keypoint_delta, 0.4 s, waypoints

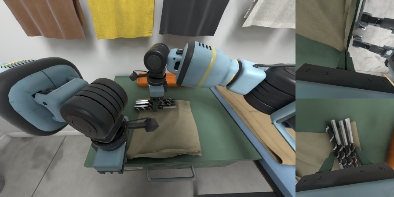R 29 335 305, 0 100 0, -6 0 100, 64. L -72 325 82, 2 100 -8, 1 -8 -100, 2. Base. Head 0 45. Camera 1152, 0 71 71, 100 0 0

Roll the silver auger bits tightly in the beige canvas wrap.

R505499487500500505500500496 L500500500499500504500500495 E500499
